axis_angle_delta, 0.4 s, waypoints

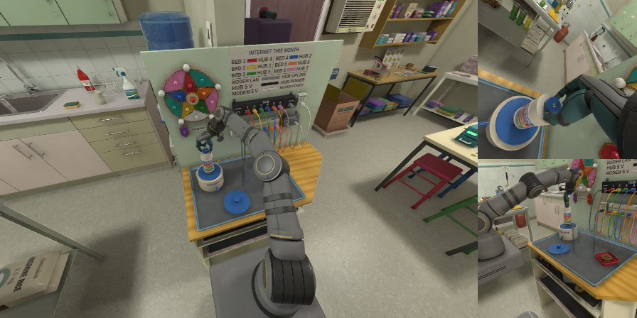R 629 106 256, 0 0 -100, 41 91 0, 18, tips 13 18 105, 13 62 105, 5 36 62. Base. Head -18 44. Camera 18 133 766, 68 -22 -69, -31 -95 0

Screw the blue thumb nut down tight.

position: 0.0 0.0 0.0; rotation: 0.04 0.27 -0.96 0.3; gripper: 0.0; thumb: 0.1 1.4 -0.3; index: 0.2 -1.7 -0.3; middle: 0.0 0.0 -0.5
base: 0.0 0.0 0.0
head: 0.1 0.0
